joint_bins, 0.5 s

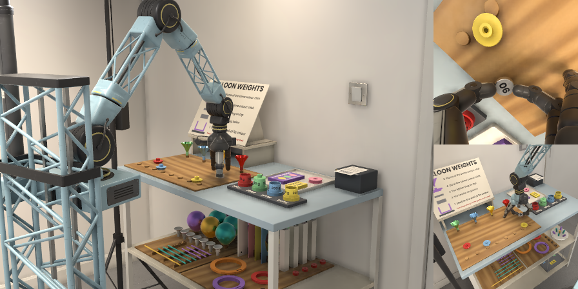R joints 11 32 4 111 -4 37 -38, 666 -84 31, 0 0 -100, 84 55 0, 27, tips 0 -28 159, 30 109 169, 0 22 161, -30 109 169. Torso joints 451. Camera -1037 -1296 584, 79 57 -20, 58 -81 -1

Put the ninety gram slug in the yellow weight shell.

136 111 129 124 130 149 119 21 128 129 128 128 123 131 128 127 128 128 123 131 128
